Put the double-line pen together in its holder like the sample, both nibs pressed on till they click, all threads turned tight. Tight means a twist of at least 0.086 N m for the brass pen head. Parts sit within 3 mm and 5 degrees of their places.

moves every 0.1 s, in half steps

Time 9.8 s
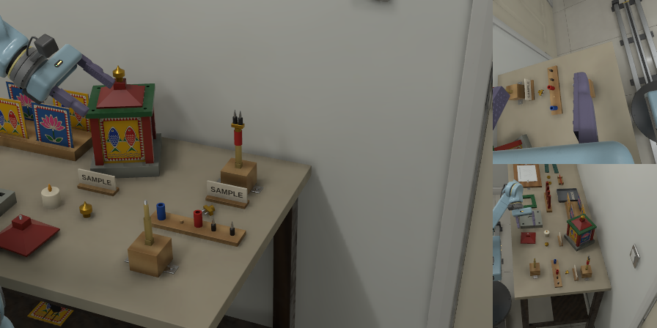C531 R435640530580555475461516409072e334665561

hold
R503500503500490500500
R509502508498474501500
R512504513498464501500
R516506518498462499500
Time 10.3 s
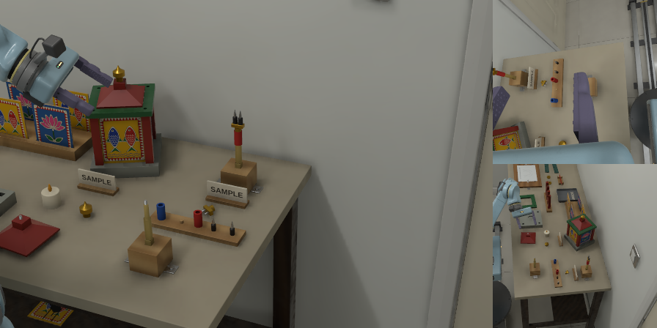C531 R436641532583555491479515403072e330660556

R518506524498462499500
R520506525496462499500
R523506526496462499500
R524508530498462501500
R525508532498462501500
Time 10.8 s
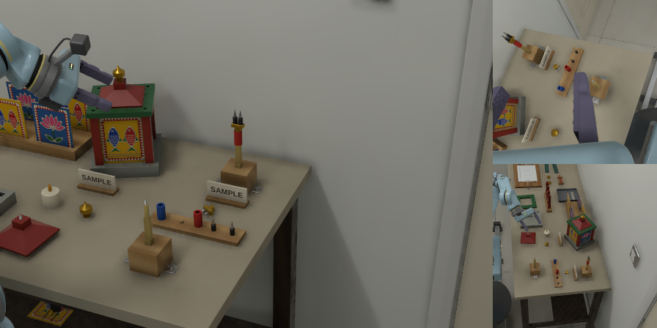C531 R442643540581555519515512402072e326646544

R526508532498462499500
R526508532499462498500
R525508532499462498500
R524508530498462499500
R524508530498462499500
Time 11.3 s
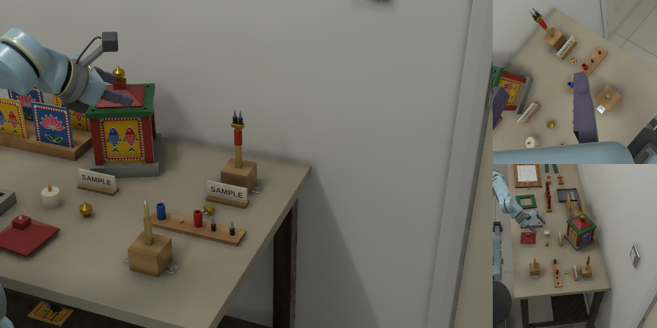C531 R449645549570555545548510413072e331627530

R526508532499462498500
R525508532499462496468e555434448
R525508532497462497500e562436450
R523508533498462499500e571436445
R525508532499462498500e579440442
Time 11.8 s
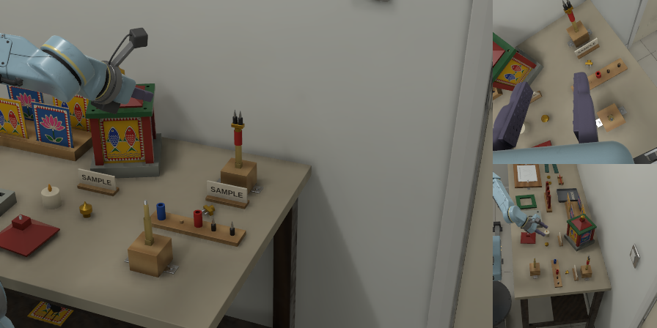C531 R455647558551554566576507435040e347609516

R524510530499460498500e585446443
R524508530499462498500e591452441
R522508531499462498500e598458437
R523510533499462496500
R524510530499462498500e616470429
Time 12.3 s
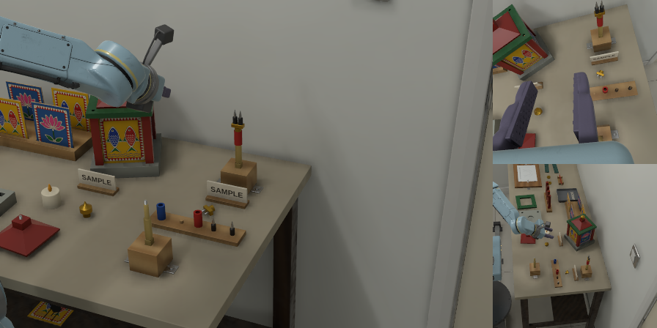C531 R461650567526554580594504466040e373596500

R521508527499466498500e613480426
R517504520499472498500e608490415
R509502516501476498500e607500411
R512504517501472498500e610510422
R513506521499468498500
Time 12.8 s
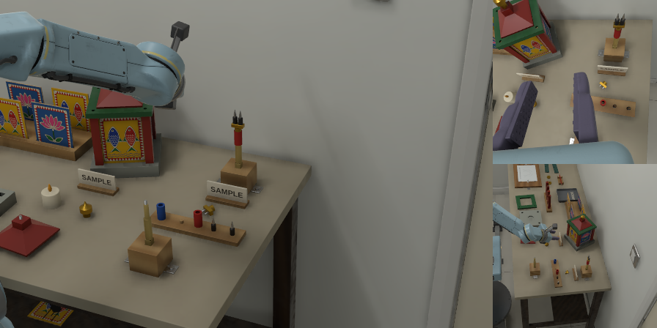C531 R464650572504553585600502494040e403595478

R513510523499464498500
R514508517499462498500
R509506514499462498500
R506506513501462498500
R505504509502470499500
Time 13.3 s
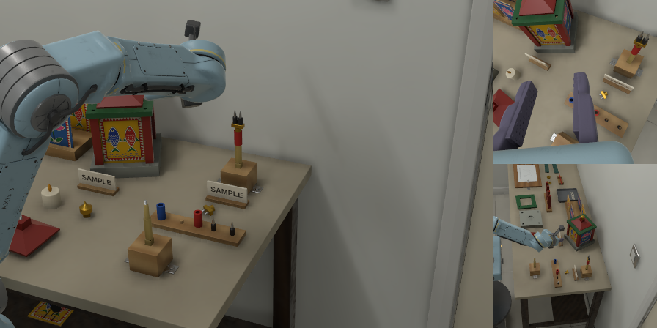C531 R467652576476553581596500528040e430603472

R504502505500484500500
hold
hold
hold
R506520494496512499500
R515546487491522499500
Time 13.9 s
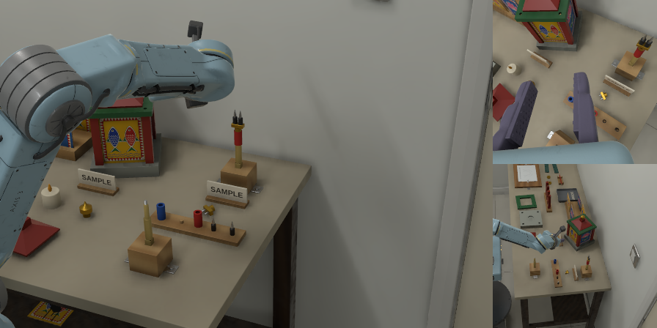C531 R468654576476554580596500529040e433604473

R518570482489524497500
R520586483487524498500e506502500
R516594485487526498500
R514596485487526500487
R511598488487524500500
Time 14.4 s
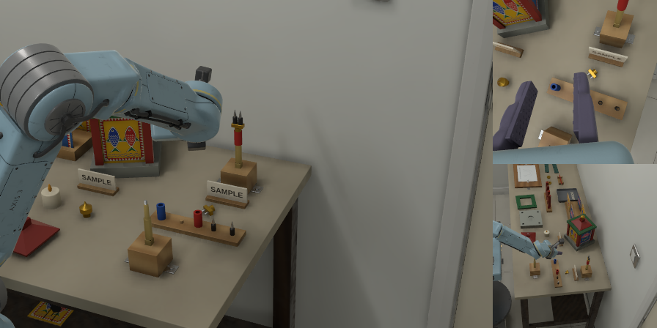C531 R473676572495563577600500506040e434605474

R512598490487524500500
R510598491487526500500
R508596491488526502500
R504590493486524502500
R503584495486524502500
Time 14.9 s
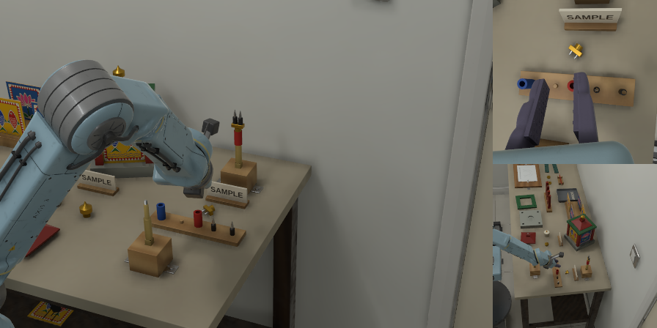C531 R475700570510571570599500485027e447613478

R501566498488524502500
R501548496489524504500
R499522498492514500500
hold
R501500498500502500500
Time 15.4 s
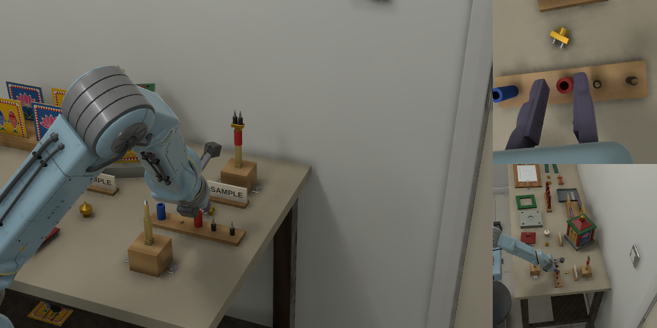C531 R476713570521577560595499468027e451617483

R500500500
hold
hold
R499506502
R499512504
R497522505e521518500
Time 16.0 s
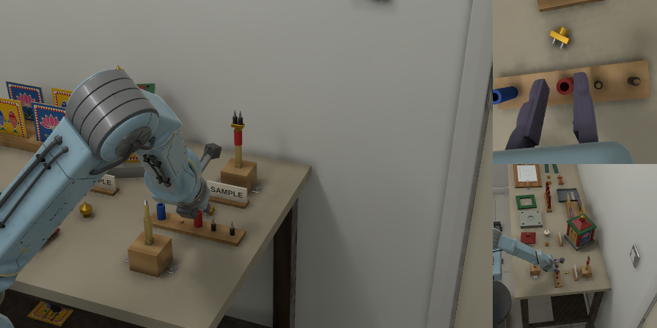C531 R475714570521577560594500467027e453618482

R497524503
R494520502
R496514501
hold
R500502500
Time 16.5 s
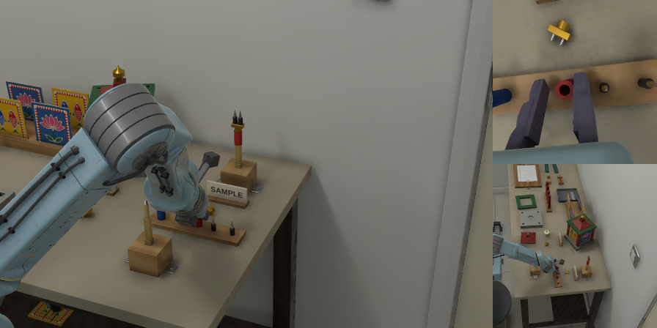C531 R475719571521577560594500467027e458623482

hold
R500500500500500500486
hold
hold
hold
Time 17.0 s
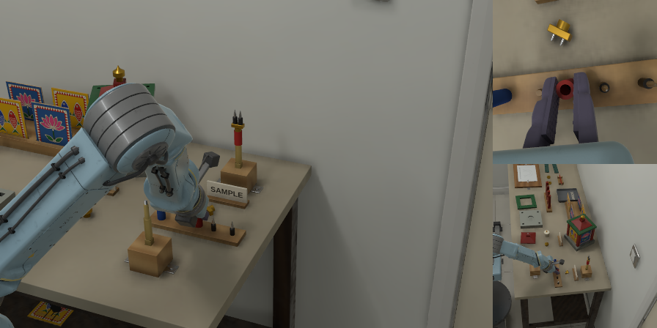C531 R474719571521577560594500467015e458623482

R500500500500500500496
hold
hold
R500486500
R499468498
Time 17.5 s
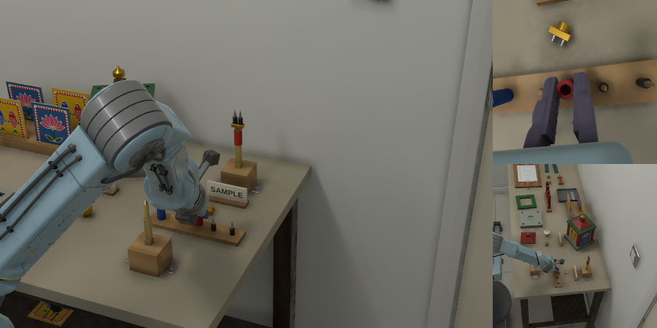C531 R475717571521577560594500467015e457621482

R496440495500498500500
R495416491
R486400481500498500500
R478400469500496500500
R467410454
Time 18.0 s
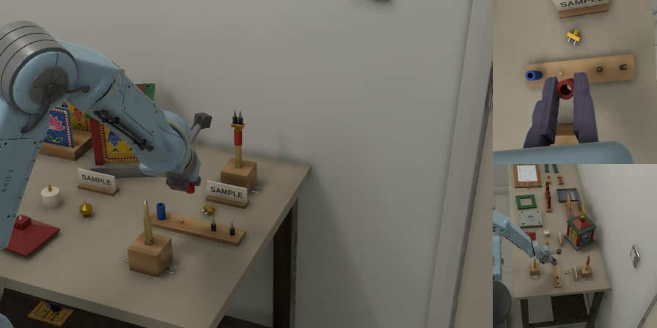C531 R471694565519577561595500470015e427602486

R460424443500498500500
R452438431500498500500
R446454425501496502500
R442472421
R446490425500498500500
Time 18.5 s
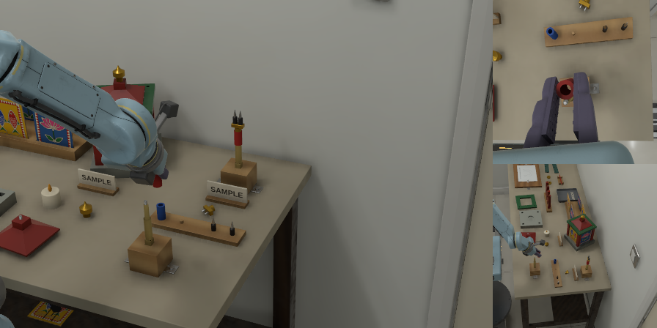C531 R457680546518577562596500472015e392594484

R457506440500496500500
R471516459
R487516479
hold
R499502498
hold
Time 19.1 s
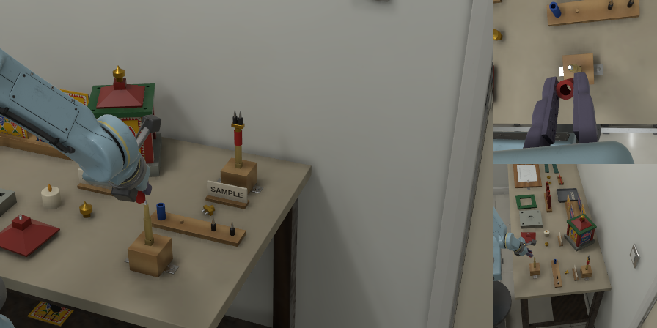C531 R452683538517577562596500474015e383594485

R501502502
R505508517498500501500
R509514529498500499500
R508514527498500499500
R505508515
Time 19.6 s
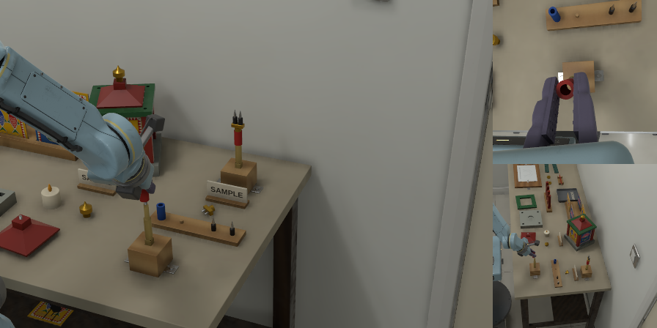C531 R453685542518578561596499474015e388593484

R502508506
R501512502
R500516500
R498520501
R498526501
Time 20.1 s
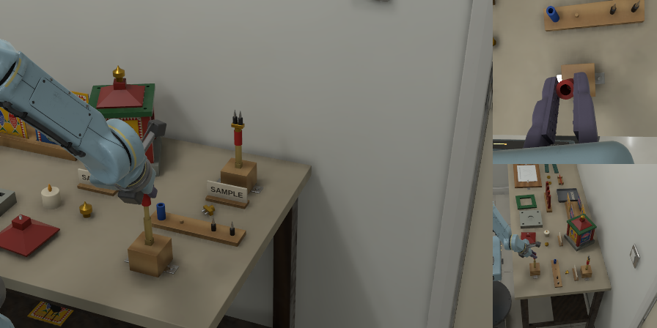C531 R454689543518578561596499473015e392594484

R500532500
R500530500
R500524500
R500516500
R500510500
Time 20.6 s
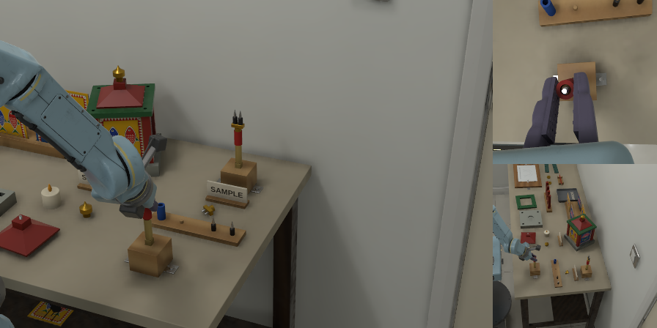C531 R454695543518578561596499473015e400594483

hold
hold
hold
R500502500500500500511
hold
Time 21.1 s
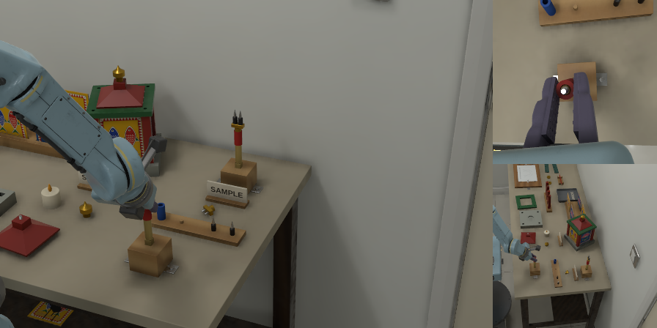C531 R453696543518577561596499473017e400594483

hold
hold
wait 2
R503498497
R508494498
R515480508498510501500
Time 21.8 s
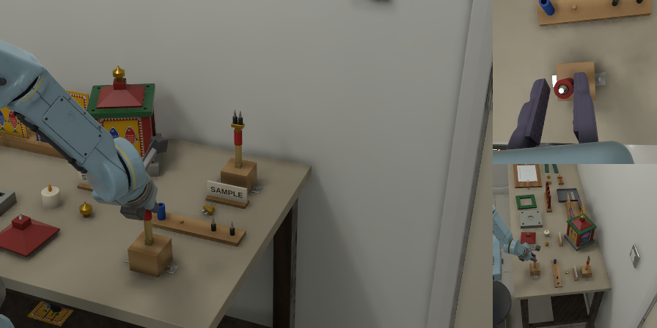C531 R454695543518577561596499474026e400594483

R523468520496520501500
R530474537494522502500
R538484549496520501500
R539494553499518502500
R536500548499518502500
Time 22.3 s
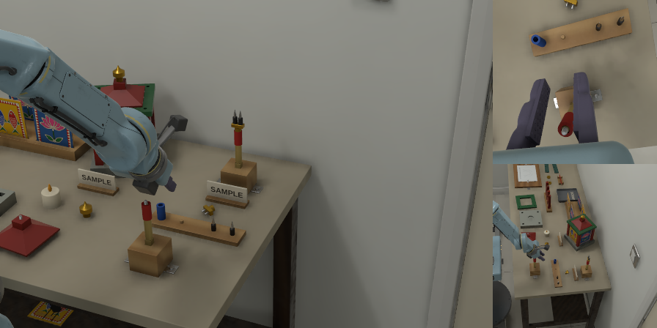C531 R461690552526580555591499458026e404595485

R530506543498516501500
R527508542498514501500
R527510542498514501510
R529516539498514501500e526512544
R527522540498514501500e524514551
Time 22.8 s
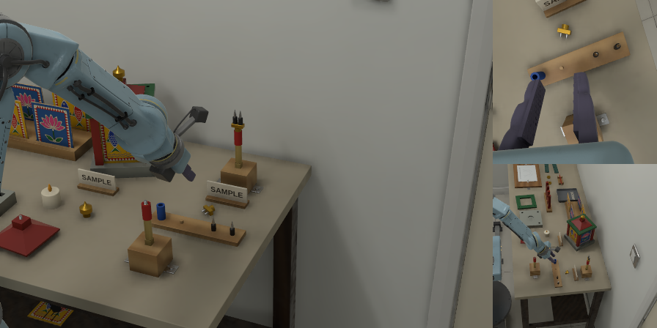C531 R470693565533581549584499445036e412598495

R528522537499514502500e517516555
R527530542497516503500e514520567
R532546544497520503500
R531562547496524501500
R524574539496526501500
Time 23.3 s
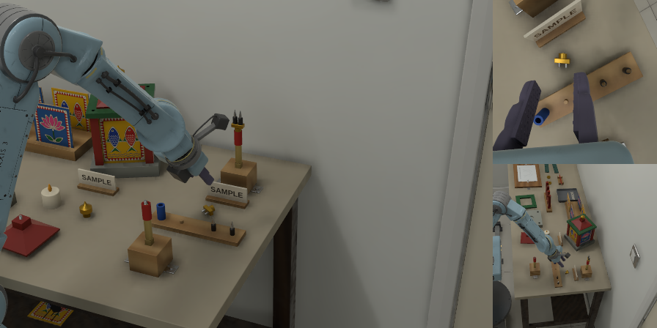C531 R477702575537583542575500434036e416605515

R516574524499526502500
R510562512499526502500e494538577
R503542503499522502500e481530562
R499522502498512501500e485516534
R501506498500504500500e497506509
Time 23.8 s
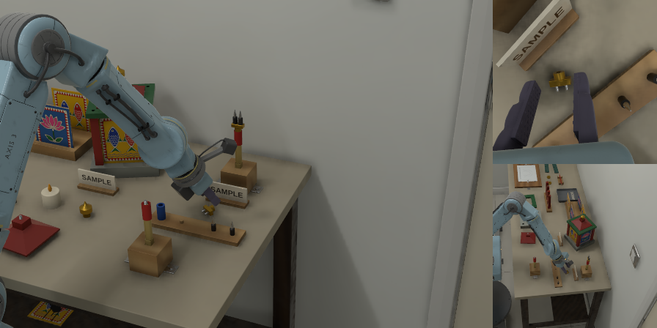C531 R480718580543585531558500419036e414614533

hold
hold
hold
R495512506500504500500
R492524509500506500500
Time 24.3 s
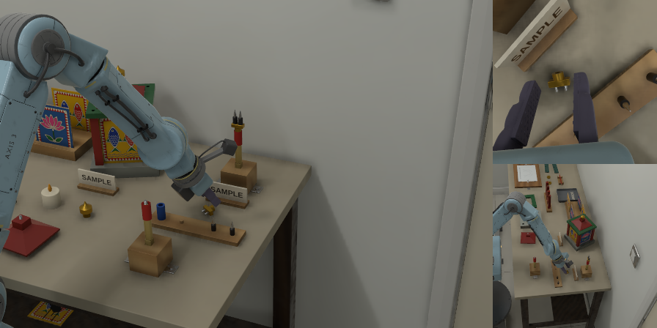C531 R480718580543585531558500418036e414614534

R494530508
R497528505
R497522505
R497514505
R498506501
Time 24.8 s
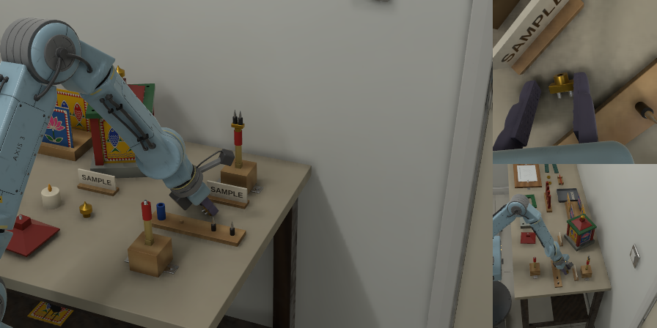C531 R479725582544585530556500417036e417617537

hold
hold
R500500500500500500483
hold
hold
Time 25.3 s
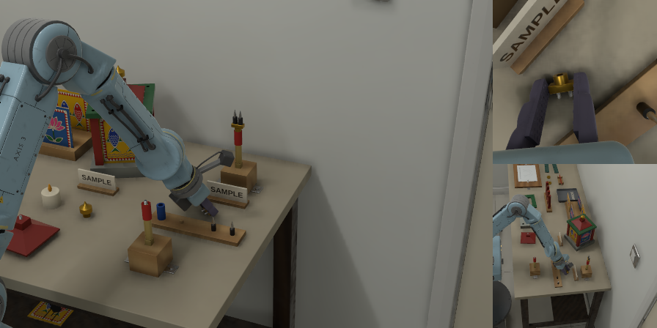C531 R479725582544585530556500417026e418617536

hold
hold
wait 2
R500500500500500500490
hold
hold
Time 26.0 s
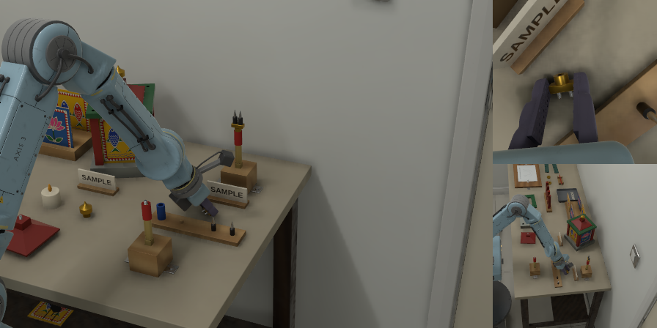C531 R479725582544585530556500417025e418617536

hold
hold
R500486500
R500472500499498502500
R498464501493492511500
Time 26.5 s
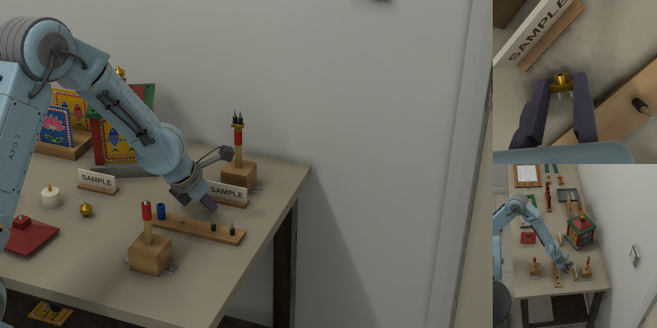C531 R479722582543585530556500417025e415616536

R500462500485484519500e455502522
R498458499482480524500e466504519
R496454495480480525500
R493454492480480523500
R493456490479480521500
